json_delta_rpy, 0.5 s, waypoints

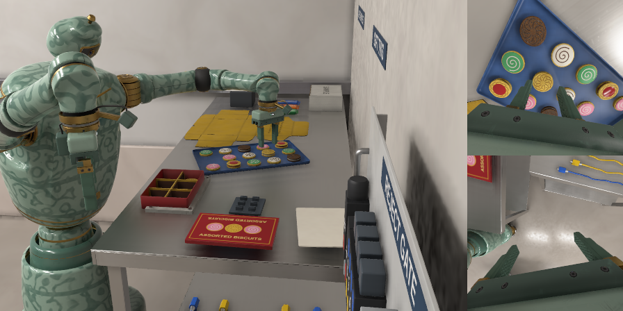R 641 -437 269, 0 1 -100, 71 -70 -1, 110. L 540 495 55, 1 -2 -100, -42 -91 2, 50. Base. Camera 1315 -1042 651, -48 80 -35, 86 50 -3

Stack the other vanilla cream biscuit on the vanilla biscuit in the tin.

{"right": {"position": {"x": -0.2, "y": -0.4, "z": 0.0}, "rotation": {"roll": -0.2, "pitch": -0.4, "yaw": 0.0}}, "left": {"position": {"x": 1.8, "y": 3.3, "z": -4.9}, "rotation": {"roll": 0.5, "pitch": 0.1, "yaw": -0.4}}, "base": {"forward": -0.1, "left": 0.0, "turn_left": 0.0}}
